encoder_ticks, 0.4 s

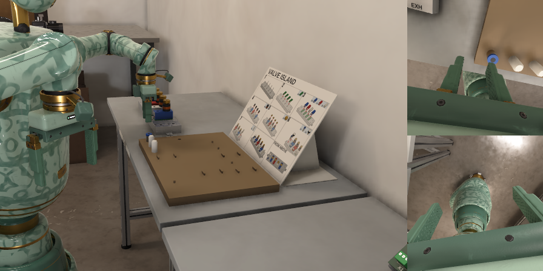R joints 146 85 -115 138 -116 127 -141, 311 -340 182, 0 0 -100, -50 -86 0, 110. L joints 106 82 -99 138 122 -107 112, 335 328 78, 0 1 -100, 37 -93 -1, 35. Torso joints 290. Base. Camera 607 -1057 520, -5 94 -34, 100 6 3
3713,3019,735,3620,723,3490,446,110,3257,2986,919,3619,3441,833,3317,35,290,0,0,2048

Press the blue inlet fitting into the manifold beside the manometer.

3713,3019,735,3620,724,3490,446,110,3271,2906,869,3619,3394,891,3369,35,289,0,0,2048
